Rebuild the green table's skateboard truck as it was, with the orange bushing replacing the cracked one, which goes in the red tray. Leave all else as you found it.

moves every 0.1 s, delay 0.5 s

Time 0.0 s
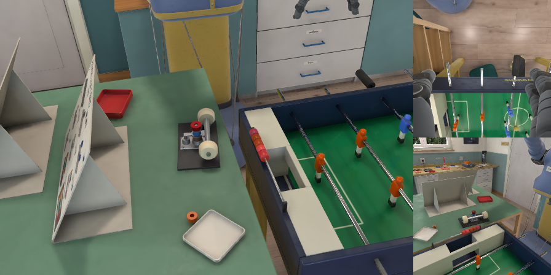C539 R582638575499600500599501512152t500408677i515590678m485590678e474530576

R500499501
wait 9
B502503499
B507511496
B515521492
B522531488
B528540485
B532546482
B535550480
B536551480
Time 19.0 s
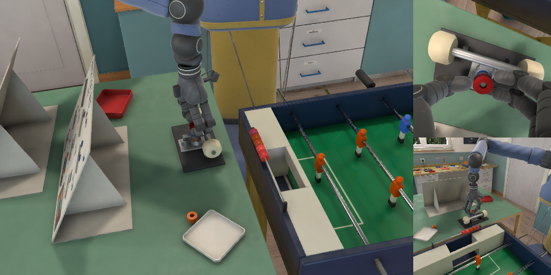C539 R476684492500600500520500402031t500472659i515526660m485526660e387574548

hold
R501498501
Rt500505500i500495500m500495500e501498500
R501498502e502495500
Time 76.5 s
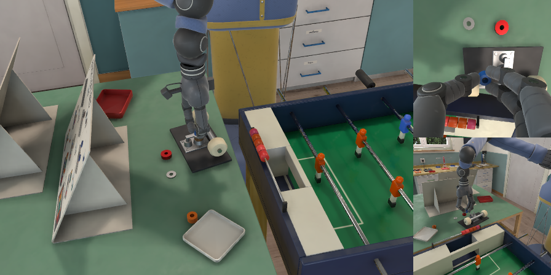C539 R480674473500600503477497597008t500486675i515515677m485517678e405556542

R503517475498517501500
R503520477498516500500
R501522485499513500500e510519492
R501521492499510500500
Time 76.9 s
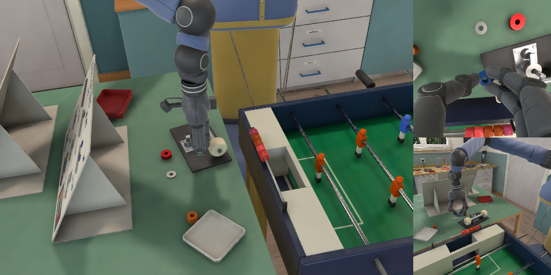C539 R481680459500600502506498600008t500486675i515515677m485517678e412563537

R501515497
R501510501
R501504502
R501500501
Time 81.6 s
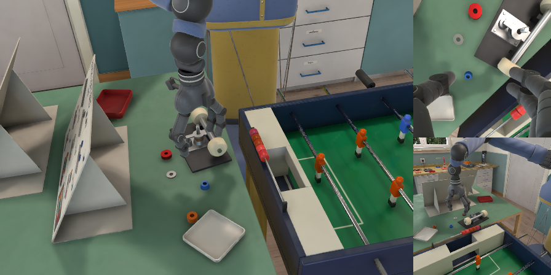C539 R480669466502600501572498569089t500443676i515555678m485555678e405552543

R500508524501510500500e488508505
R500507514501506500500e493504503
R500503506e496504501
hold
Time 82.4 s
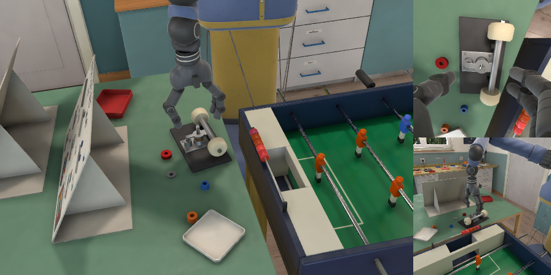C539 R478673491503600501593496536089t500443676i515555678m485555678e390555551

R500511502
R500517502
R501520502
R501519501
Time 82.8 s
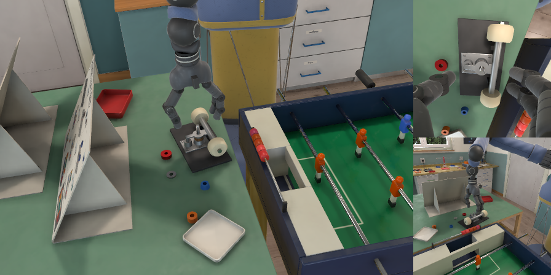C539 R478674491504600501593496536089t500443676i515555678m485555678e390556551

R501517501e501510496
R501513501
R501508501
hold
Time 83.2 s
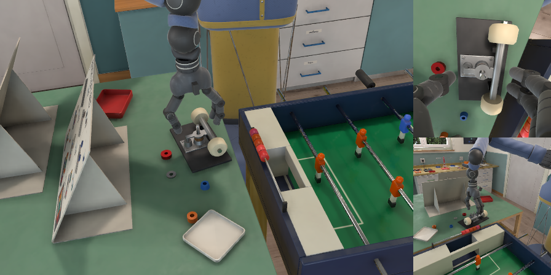C539 R477682491503600501593496536089t500443676i515555678m485555678e390560550

hold
hold
R501499501
hold
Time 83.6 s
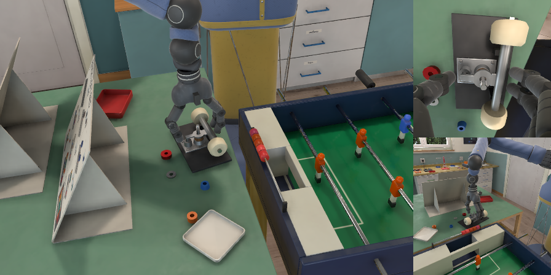C539 R478687491503600501593496537089t500443676i515555678m485555678e390563548

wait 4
Rt500505500i500495500m500495500
hold
Rt500505500i500495500m500495500
Rt500505500i500495500m500495500
Rt500505500i500495500m500495500
Rt500505500i500499500m500495500
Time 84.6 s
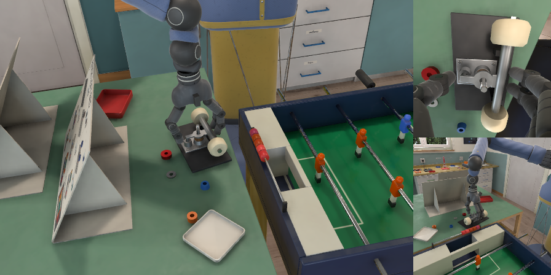C539 R477688491504600501593496536088t500444676i515554678m485554678e390563548

R500499501t500501500m500500499
Rt500511499i500491499m500492499
Rt500522496i500482498m500483498
Rt500530493i500475496m500476496
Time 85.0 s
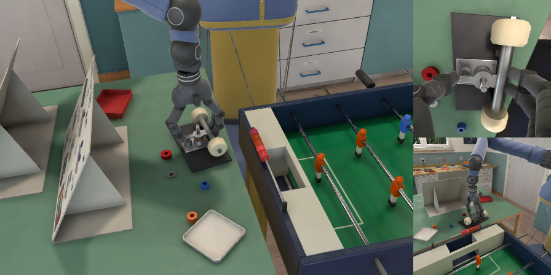C539 R477688491504600501593496536075t500451676i515549678m485548678e390563548

hold
Rt500531492i500474495m500475495
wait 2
R501497501
R501496501
R501494501
R501491501
R501488501
R501486501
R501484501
R502482500
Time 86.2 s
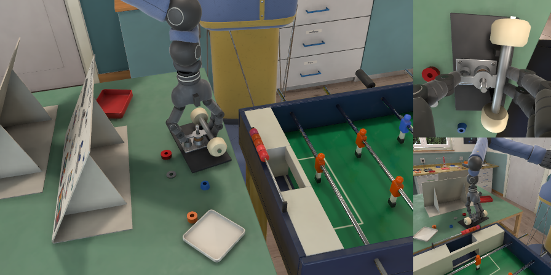C539 R477688492503600501593496536070t500454676i515547678m485546678e390563548

R502480501
R501477502
R498474505500498500500e495488508
R495474511501494499500e494487510
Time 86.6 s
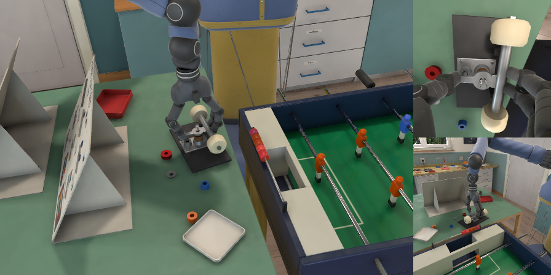C539 R477684492503600501593496536070t500454676i515547678m485546678e390561549

R490481523501490499500e485490516
R483486533500487500500e476494522
R479493542500485500500e470499526
R478498545501484499500e469502528
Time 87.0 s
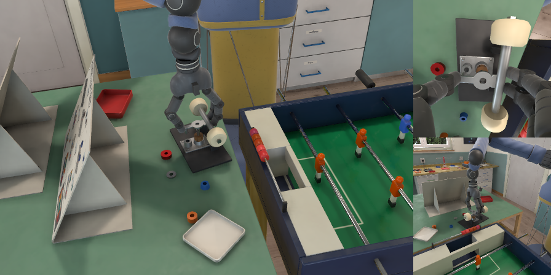C539 R477676492503600501593496537070t500454676i515547678m485546678e389557552

R478504545501483499500e471505527
R479508543501482500500e471508526
R479514544501482500500e473512524
R479518542501483500500e475515523
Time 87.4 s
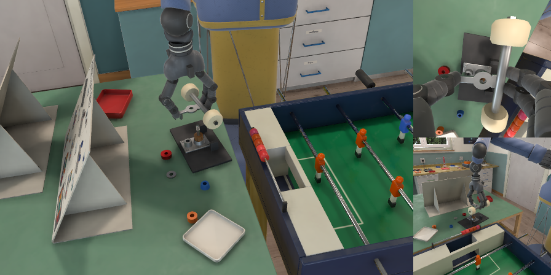C539 R471669503504600502586496551070t500454676i515547678m485546678e379553561

R481523538501484500500e476517521
R484528534502485500500e480519516
R490528523502489500500e488519507
R495525512501492500500e494517501
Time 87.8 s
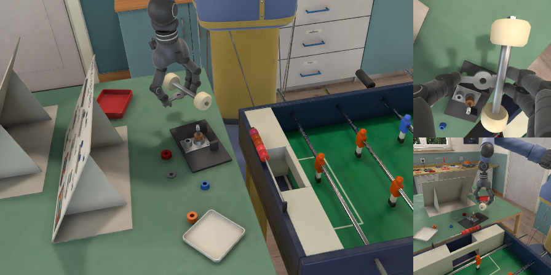C539 R461672522504600503569495572070t500454676i515547678m485546678e367555572

R499518505e497512499
R500511502
R501504501
hold
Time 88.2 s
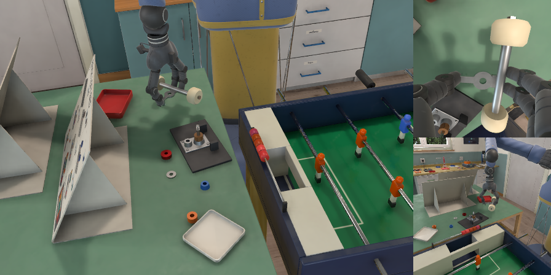C539 R452685538503600505549494587070t500454676i515547678m485546678e359562578

hold
hold
R501498501
R501499501
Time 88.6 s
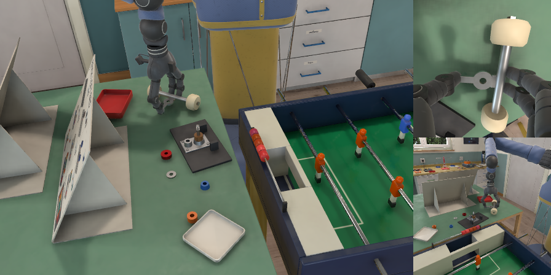C539 R452692539503600505546494588070t500454676i515547678m485546678e359566577

R501500501
R501500500
R501500500
R501500501
R501498501
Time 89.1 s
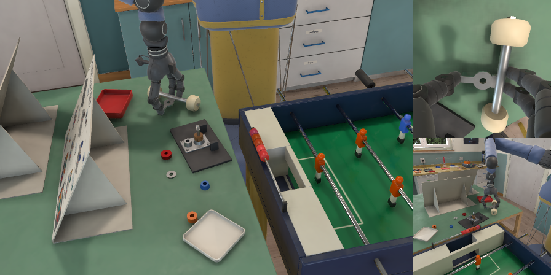C539 R452692539503600505546494588070t500454676i515547678m485546678e359566577

hold
hold
hold
hold
hold
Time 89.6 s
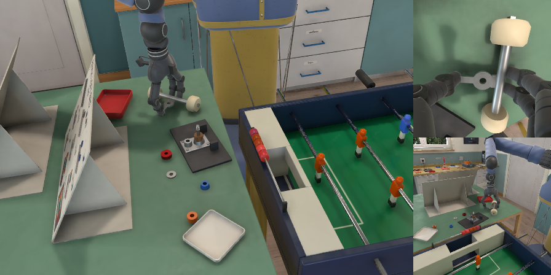C539 R452693539503600506546494588070t500454676i515547678m485546678e359566577

Rt500530493i500476496m500477496
R501499501t500514498i500488499m500489499
R501499501500499500500t500499500i500500501m500500501
Rt500498500i500502500m500501500
Rt500498500i500503500m500503500
Rt500497500i500503500m500504500
R500497501t500491500i500507500m500508500
R501491501t500492500i500505500m500506500
R502484500t500495500
R503479497500497500500t500499500
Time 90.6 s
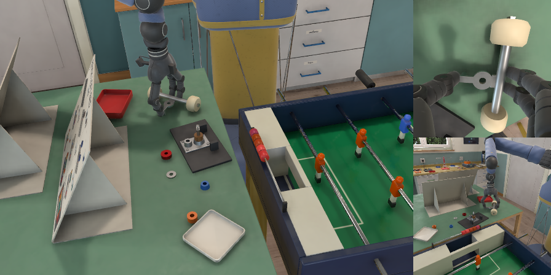C539 R452693539503600506546494589076t500451676i515550678m485548678e359567577

R506476492499493501500
R511476483499488501500
R515480475500484500500e519484484
R517484471500482500500
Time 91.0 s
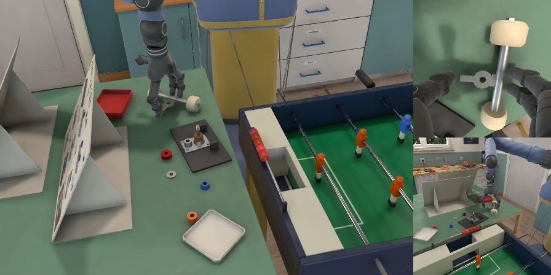C539 R452690539503600506546494589089t500443676i515555678m485555678e359565578

R517486472500482500500
R516489473499482500500
R515491473499482500500
R516491473499482501500e521491482
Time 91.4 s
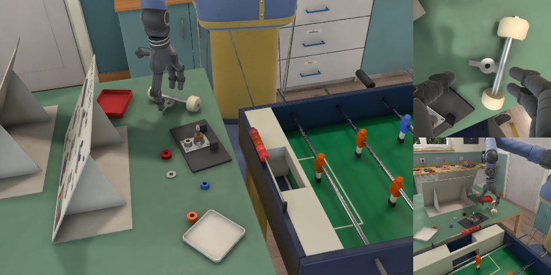C539 R456681532502600505530494595090t500443676i515555678m485555678e364559574

R516492473499483501500e523490482
R517493472499483500500e523492483
R516494472499483500500
R516494471499482500500
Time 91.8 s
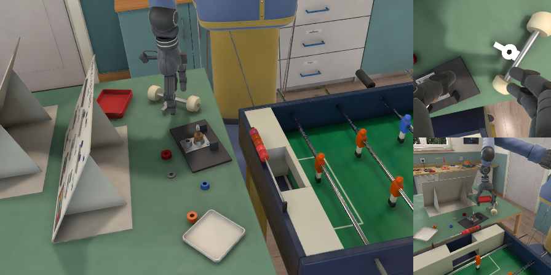C539 R463676518500600506499494600090t500443676i515555678m485555678e373554566

R517495471499482500500
R517497471499484500500
R516498473499487500500
R512500480499490500500
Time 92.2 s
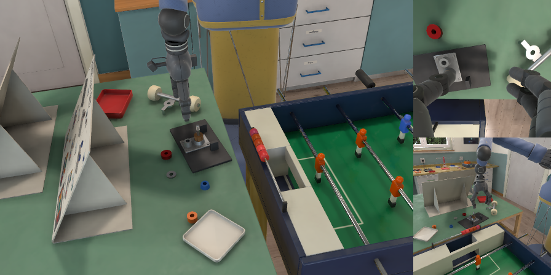C539 R469674507499600505477495597090t500443676i515555678m485555678e385550558

R508502488499493500500e511500493
R504501495
hold
hold
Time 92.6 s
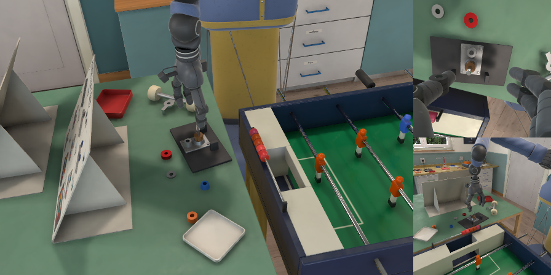C539 R477673493498600505452495588090t500443676i515555678m485555678e396548550

hold
R501501501t500505500i500496500m500496500
R501503501500499500500t500512500i500488500m500488500
R501505501t500512500m500488500
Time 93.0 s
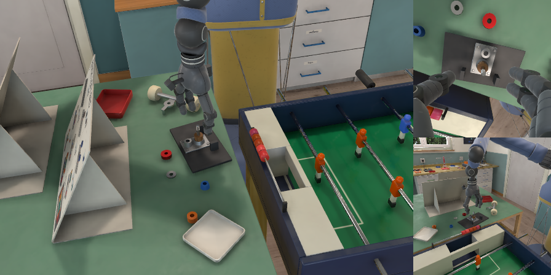C539 R478674490498600504448495585090t500443676i515555678m485555678e399548549

R501507501t500512500i500488500m500488500
R501509501t500512500i500488500m500488500
R501510501t500512500i500488500m500488500
R501509501499500500500t500512500i500487500m500488500
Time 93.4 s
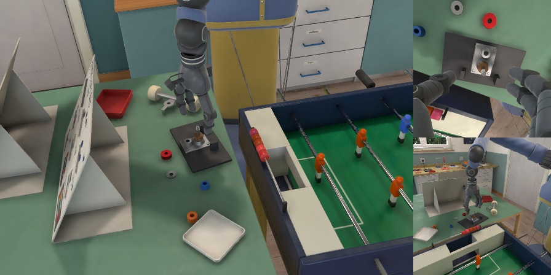C539 R478674490498600504448496585080t500448676i515551678m485551678e399548548

R501509501i500493500
R501509501t500507498i500494498m500494498
R501510500t500503500i500496500m500497500
R501509500t500505499i500495499m500496499
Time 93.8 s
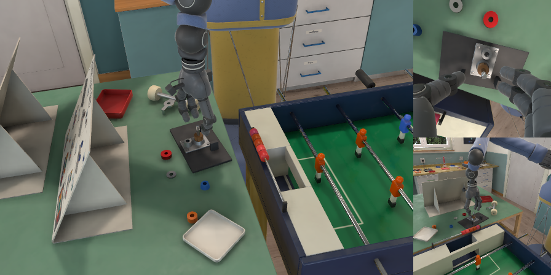C539 R478679490498600504448495585050t500464677i515536678m485536678e399551547

R501509501t500514496i500489497m500489497
R501507501t500501500i500499500m500499500
R501505501t500507498i500493499m500494499
R501504501t500493503i500504502m500503502
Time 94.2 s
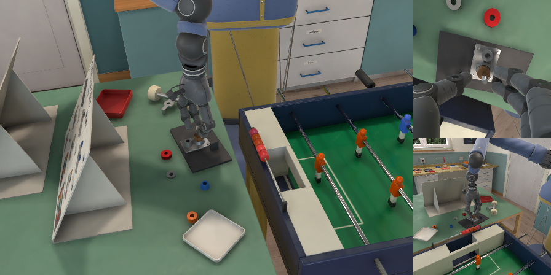C539 R478683490498600503448496585031t500473676i515527677m485527677e399554546

R501504501
R501504501m500504502
R500503501
Re501500499
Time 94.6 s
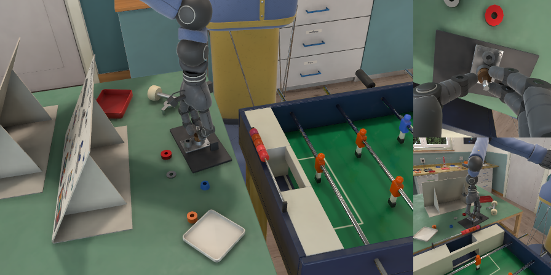C539 R478687490498600503448496585019t500480674i515521677m485521676e399556545

hold
hold
hold
Rt500504500i500496500m500495500
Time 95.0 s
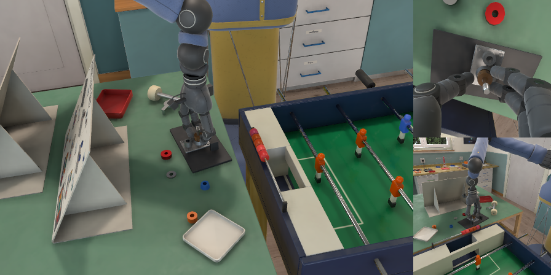C539 R478689490498600503448496585027t500475677i515524678m485524678e399558545

Rt500505500i500495500m500494500
Rt500505500i500495500m500494500
Rt500505500i500495500m500499499
Rt500505500i500495500
Rt500500499i500495500
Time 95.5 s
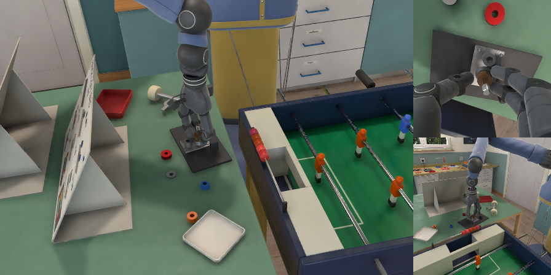C539 R478689490498600503448496585027t500475677i515524678m485524678e399557545

Rt500505498i500497499m500494499
Rt500513495i500491496m500488497
Rt500517493i500488495m500487496
hold
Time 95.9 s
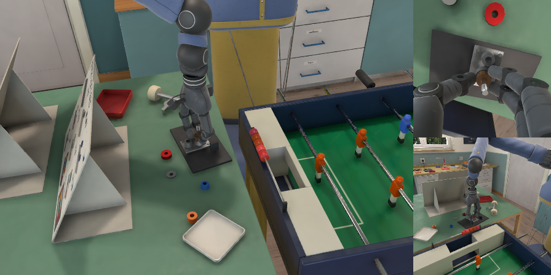C539 R478689490498600503448496585016t500481677i515518679m485521678e399557545

Rm500488496
hold
Ri500488495
hold
hold
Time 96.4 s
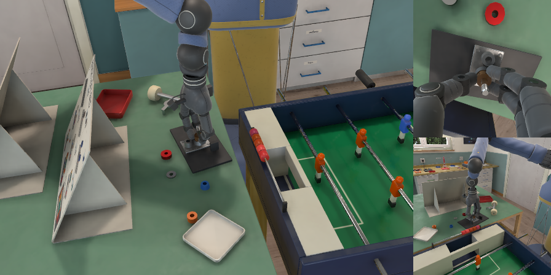C539 R478689490498600503448496585013t500482676i515516678m485518678e399557545

R501497501
R501496501
R501494501t500518493i500487495m500486495
R501491501t500520492i500485494m500484494
R501488501t500521490i500483493m500483493
R501485501t500521490
R501480501
R501478501
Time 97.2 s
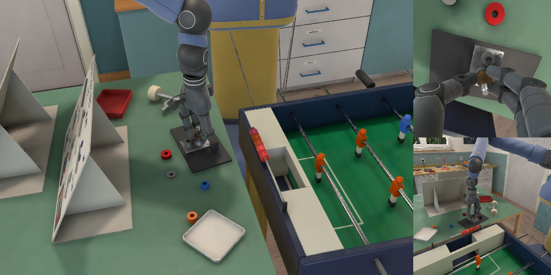C539 R478689490498600503448496585013t500482676i515516678m485518678e399557545

R501479501
R502480500
R502480500
R501480503
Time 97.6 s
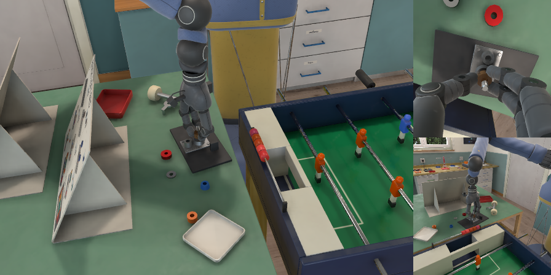C539 R478685490498600503448496585012t500483676i515516678m485518678e399554546

R499484512e494493507
R498490523500501500500e490496509
R495497536e481498514
R491498545500501500500e473500519
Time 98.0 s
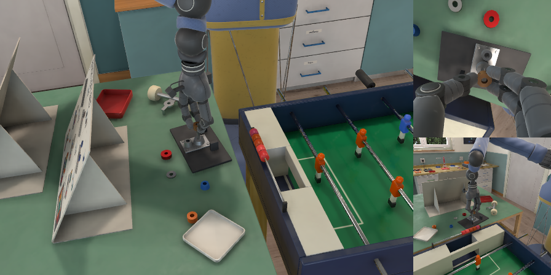C539 R479677490498600503448496585012t500483676i515516678m485518678e398550548

R487498550500502500500e468501523
R483499550500502500500e467503525
R479500548500502500500e466505527
R475501547501502500500e464506530
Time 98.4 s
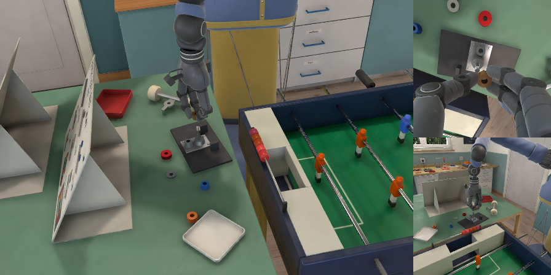C539 R478672497498600503448497586012t500483676i515516678m485518678e393547553

R470501544501502500500e461509534
R466502541500502500500e460511538
R462503537500502500500e461513541
R460503533501503500500e460516544
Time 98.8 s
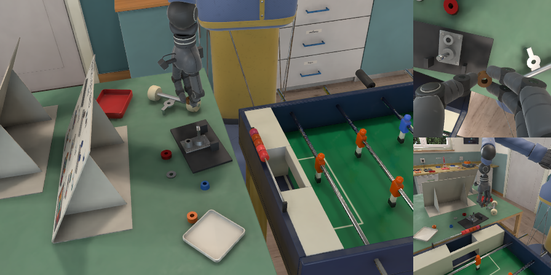C539 R471672518499600501450498587012t500483676i515516678m485518678e379547563

R456503528e460520548
R454504525500502500500e461523552
R451504521500502501500e463525553
R451504516500502501500e466527553
